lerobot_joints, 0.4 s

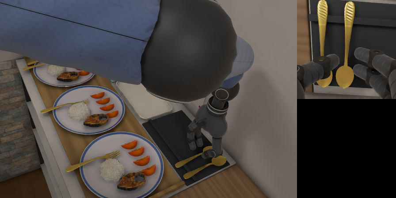R joints 91 74 -119 82 -62 3 35, 637 -778 55, 0 -1 -100, 45 89 -1, 23, tips 0 -23 176, 15 22 178, -15 22 178. Torso joints 867. Base. Camera -2 -874 771, 67 34 -66, 54 -84 12
{"j1.pos": 90.8, "j2.pos": 74.2, "j3.pos": -119.1, "j4.pos": 81.6, "j5.pos": -62.0, "j6.pos": 3.5, "j7.pos": 34.9, "grip.pos": 15, "thumb_x.pos": 0.0, "thumb_y.pos": -23.3, "thumb_z.pos": 176.2, "index_x.pos": 15.2, "index_y.pos": 22.1, "index_z.pos": 178.1, "middle_x.pos": -15.2, "middle_y.pos": 22.3, "middle_z.pos": 177.5, "t1.pos": 866.8, "forward.pos": 0.0, "left.pos": 0.0, "turn_left.pos": 0.0}

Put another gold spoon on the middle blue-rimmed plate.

{"j1.pos": 88.8, "j2.pos": 73.6, "j3.pos": -119.1, "j4.pos": 80.8, "j5.pos": -60.1, "j6.pos": 3.6, "j7.pos": 35.0, "grip.pos": 10, "thumb_x.pos": 0.0, "thumb_y.pos": -19.3, "thumb_z.pos": 176.2, "index_x.pos": 15.2, "index_y.pos": 18.1, "index_z.pos": 178.1, "middle_x.pos": -15.2, "middle_y.pos": 18.3, "middle_z.pos": 177.5, "t1.pos": 866.8, "forward.pos": 0.0, "left.pos": 0.0, "turn_left.pos": 0.0}
